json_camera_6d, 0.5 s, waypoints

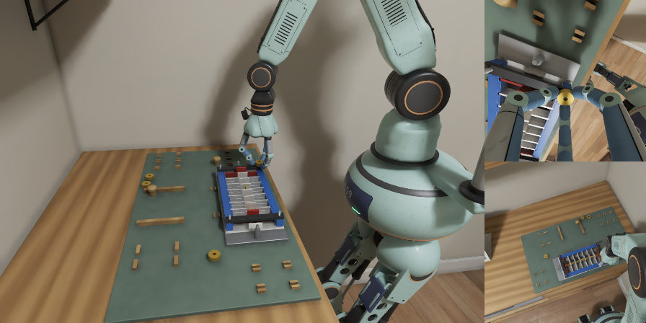R 50 -1 923, -2 88 47, 100 2 0, 24, tips 0 -20 146, 16 11 147, -18 10 147. Base. Camera 1353, 2 -88 -47
{"arm": {"position": [0.050, -0.001, 0.923], "rotation": [0.008, -0.466, 0.885, 1.000, 0.018, 0.000], "gripper": 0.024, "thumb": [0.000, -0.020, 0.146], "index": [0.016, 0.011, 0.147], "middle": [-0.018, 0.010, 0.147]}, "base": [0.000, 0.000, 0.000]}

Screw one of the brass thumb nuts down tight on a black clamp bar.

{"arm": {"position": [0.050, -0.001, 0.923], "rotation": [-0.289, -0.451, 0.845, 0.957, -0.121, 0.262], "gripper": 0.029, "thumb": [0.000, -0.021, 0.146], "index": [0.019, 0.012, 0.146], "middle": [-0.020, 0.010, 0.147]}, "base": [0.000, 0.000, 0.000]}
